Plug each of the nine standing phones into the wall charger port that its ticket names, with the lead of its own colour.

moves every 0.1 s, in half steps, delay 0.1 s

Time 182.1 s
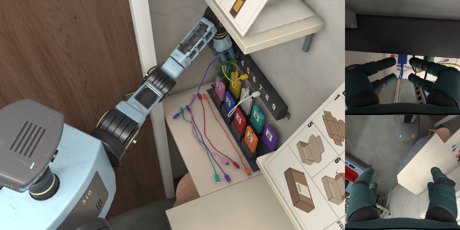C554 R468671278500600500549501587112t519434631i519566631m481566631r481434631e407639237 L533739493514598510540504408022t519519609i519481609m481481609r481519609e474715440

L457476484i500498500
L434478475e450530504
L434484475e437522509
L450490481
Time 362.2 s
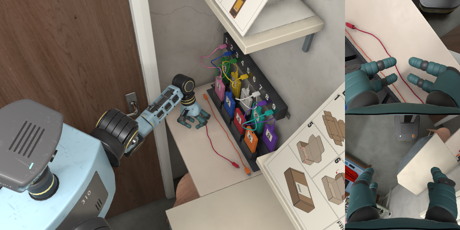C554 R468671278500600499549500587112t519434631i519566631m481566631r481434631e408639237 L507799450518594470408527529020t519518609i519482609m481482609r481517609e445754410

L595518381492416553500e552506486
L601508390512410553500e567516462
L603496404532406545500
L598492418545406537500
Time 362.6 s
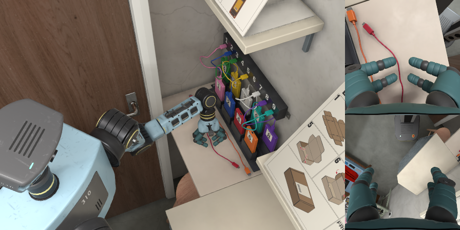C554 R468671278500600499549501587112t519434631i519566631m481566631r481434631e408639237 L521803431506593465401500485020t519518609i519482609m481482609r481518609e453754410

L587494434555408527500
L573500446554414517500
L547514465541438508500
L526522481523464502500
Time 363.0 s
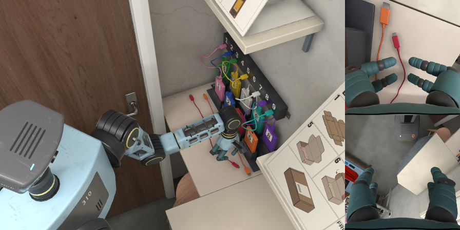C554 R468671278500600499549501587112t519434631i519566631m481566631r481434631e408639237 L536804420498600492422494437020t519518609i519482609m481482609r481518609e464757400

L509520494510484500500
L500512500
hold
hold
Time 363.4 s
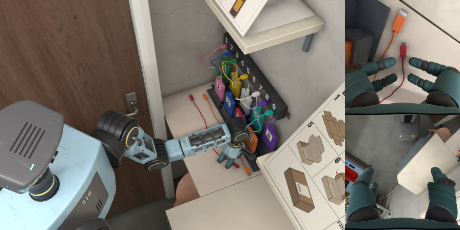C554 R468671278500600500549500587112t519434631i519566631m481566631r481434631e407639237 L539807418497600502433500425020t519518609i519482609m481482609r481518609e467757397

hold
hold
L497506498497500498500
L497514498496500495500
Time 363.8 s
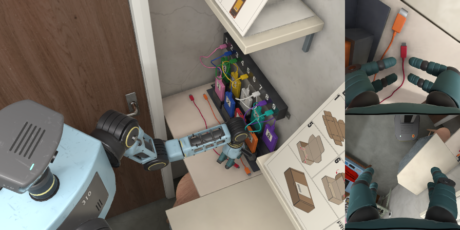C554 R468671278500600500549500587112t519434631i519566631m481566631r481434631e408639237 L539807418498600502433500425020t519518609i519482609m481482609r481518609e467757397

L495520497493500493500
L494522498493500493500
L494526498
L496530499
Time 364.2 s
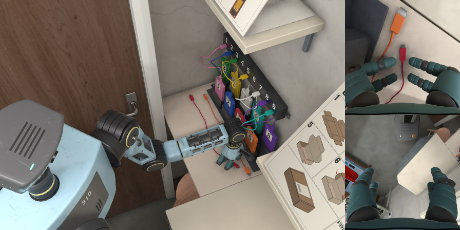C554 R468671278500600500549500587112t519434631i519566631m481566631r481434631e408639237 L539811418501600499433500425020t519518609i519482609m481482609r481518609e465758396

L497528498
L498522499
L498514499
hold
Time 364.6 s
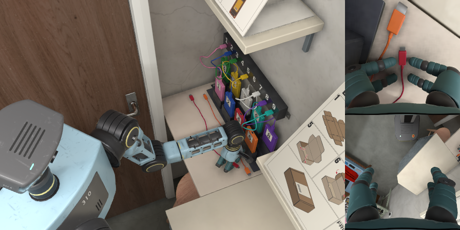C554 R468671278500600500549500587112t519434631i519566631m481566631r481434631e408639237 L539814418501600498434500425020t519518609i519482609m481483608r481518608e465758396

hold
Lt500495500i500505500m500504501r500496501
hold
Lm500504501r500496501
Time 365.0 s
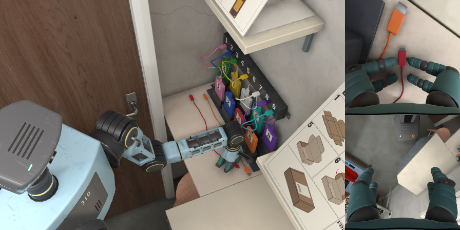C554 R467671278500600500549500587112t519434631i519566631m481566631r481434631e408639237 L539814417502600499434500425015t519515609i519484609m481484608r481516608e465758396

Lt500496500i500504500m500504501r500496501
Lt500500501i500500501m500502501r500498501
Lt500496498i500507496m500505497r500495497
Lt500492493i500514489m500511491r500489491
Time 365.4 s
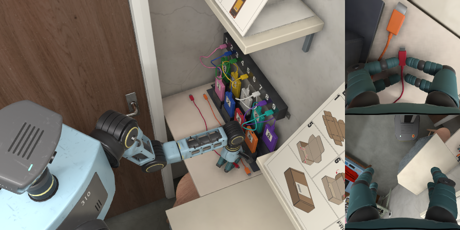C554 R468671278500600500549500587112t519434631i519566631m481566631r481434631e408639237 L539815417502600498434500425009t519512608i519487608m481489607r481511607e465758396

Lt500489491i500517485m500514488r500486488
L497502500t500491493i500515488m500510492r500490492
Lt500490494m500508495r500492495
L497498500i500514491m500507496r500493496
L497496500t500491495
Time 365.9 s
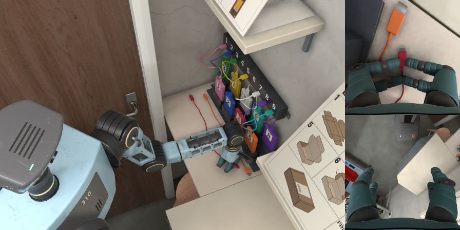C554 R468671278500600500549500587112t519434631i519566631m481566631r481434631e408639237 L539815417502600498433500425006t519511607i519489606m481494604r481505604e465758396

L497490500
L497484500t500491495i500514491m500506496r500494496
L497482500t500492495i500513491
Lt500492495i500512492m500505497r500496497
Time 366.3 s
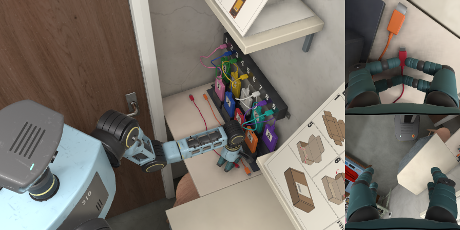C554 R468671278500600500549501587112t519434631i519566631m481566631r481434631e408639237 L539814418502600498433500425006t519511608i519489608m481494604r481505604e465758396

Lt500493496i500511493m500504498r500497498
Li500510494m500503499r500497499
Lt500494497m500502499r500498499
Li500509494
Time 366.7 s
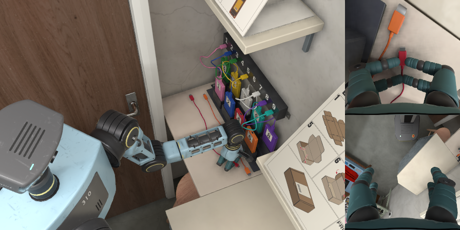C554 R468671278500600500549500587112t519434631i519566631m481566631r481434631e408639237 L539813418502600498434500425007t519511608i519488609m481494605r481506605e465758396

L498496496t500495497i500508495m500501499r500499499
L499488484
L500480466500504500500t500496498i500507495m500500499r500500499
L497468446500508503500t500497498m500501500r500501500
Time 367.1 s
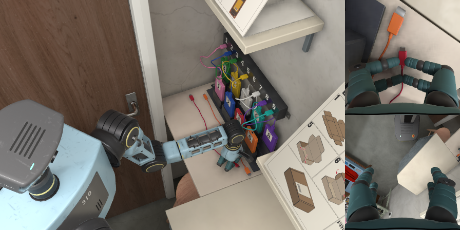C554 R468671278500600500549501587112t519434631i519566631m481566631r481434631e408639237 L539812416502600498434500425007t519510608i519488610m481493606r481506606e465758396

L494464429502512504500m500500501
L504470419504514505500m500501500
L517484414504514505500r500499500
L535500420502512504500i500508494
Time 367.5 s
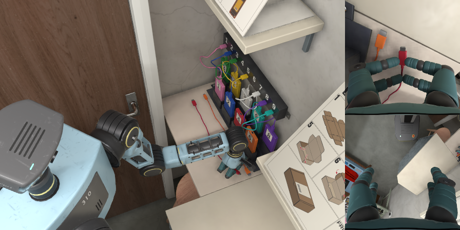C554 R468671278500600500549501587112t519434631i519566631m481566631r481434631e408639237 L539807405499600500429499430007t519511608i519488610m481493606r481508606e464759392

L548514426503510502500
L552522434
L550524440503506500500
L539518452t500497499
